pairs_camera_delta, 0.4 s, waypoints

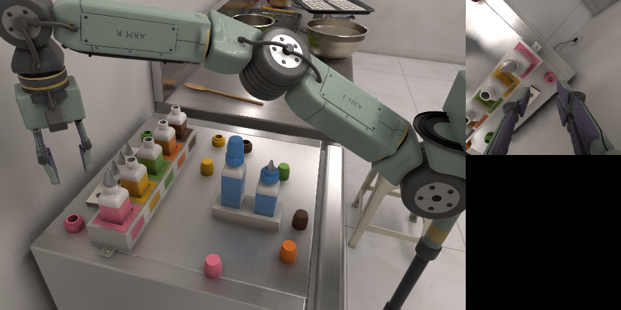R -281 17 602, -4 81 58, -88 25 -41, 42. Base. Camera 538, 5 -81 -58

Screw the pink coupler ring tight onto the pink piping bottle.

position x=-30 y=+83 z=+64 rotation rx=+0.0 ry=-5.3 rz=-3.6 grip=+7 | base forward=+0 left=+0 turn_left=+0.0
